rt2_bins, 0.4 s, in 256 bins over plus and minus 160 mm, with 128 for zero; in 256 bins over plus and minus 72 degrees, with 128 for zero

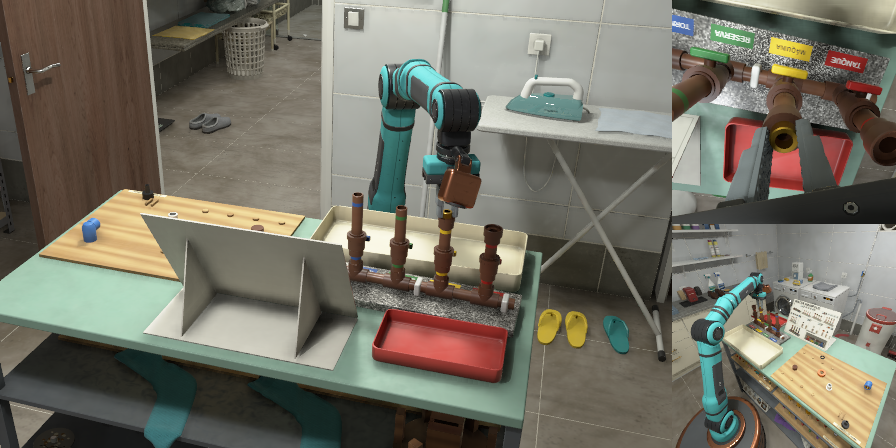R 487 574 1099, 0 0 -100, -80 60 0, 21. Base. Camera 1665 1472 1811, -61 -65 -46, -73 68 2

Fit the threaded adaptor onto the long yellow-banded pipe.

0 128 128 120 128 128 128 255 128 128 128
